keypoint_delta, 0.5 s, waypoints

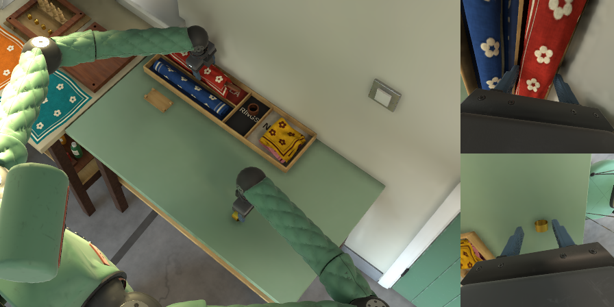R 63 1707 705, -1 100 0, -64 -1 -77, 58. L -87 1758 1287, 12 98 13, 63 -18 76, 70. Base. Camera 1809, 0 88 47, 100 0 0

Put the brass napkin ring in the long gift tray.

R500500500500500500500500500 L499500501495502493505499505 B500500500
